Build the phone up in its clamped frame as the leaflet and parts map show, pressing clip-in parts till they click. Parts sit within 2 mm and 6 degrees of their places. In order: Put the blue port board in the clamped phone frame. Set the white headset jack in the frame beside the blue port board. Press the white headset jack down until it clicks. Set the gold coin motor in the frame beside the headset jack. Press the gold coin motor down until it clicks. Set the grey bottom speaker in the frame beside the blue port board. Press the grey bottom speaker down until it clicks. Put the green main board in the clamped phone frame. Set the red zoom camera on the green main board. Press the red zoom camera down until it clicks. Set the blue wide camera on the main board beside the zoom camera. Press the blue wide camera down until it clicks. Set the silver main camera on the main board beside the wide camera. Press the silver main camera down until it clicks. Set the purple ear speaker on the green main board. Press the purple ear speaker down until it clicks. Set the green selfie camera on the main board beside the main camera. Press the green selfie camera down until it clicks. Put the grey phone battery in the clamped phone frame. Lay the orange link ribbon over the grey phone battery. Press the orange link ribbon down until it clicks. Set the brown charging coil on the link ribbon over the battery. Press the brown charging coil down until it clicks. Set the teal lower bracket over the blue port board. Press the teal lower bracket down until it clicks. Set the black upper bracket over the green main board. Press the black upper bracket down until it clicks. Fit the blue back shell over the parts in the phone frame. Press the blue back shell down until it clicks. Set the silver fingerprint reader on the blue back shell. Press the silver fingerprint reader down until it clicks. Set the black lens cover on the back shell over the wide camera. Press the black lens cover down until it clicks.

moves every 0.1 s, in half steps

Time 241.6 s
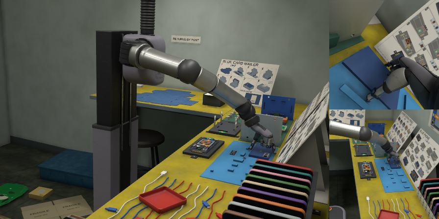C514 R605626595500600500590500456059t512490603i513587604m505536563r491534556e523545578

Ri500495501
Rt500504500i499500500
Rt500508502i500497501m500500499r500500499
Rt500514503i500491502m500500497r500500497
Rt500516503i500486503
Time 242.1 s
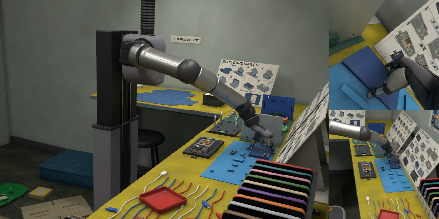C514 R605625595500600500590500456052t513495604i513583606m505536562r491534555e523545578

Rt500514502m500500497
Ri500486502m500500497r500500498
Ri501486502r500500498
Rm500500497r500500498
Rr500500498
hold
R499494503m500500498r500501498
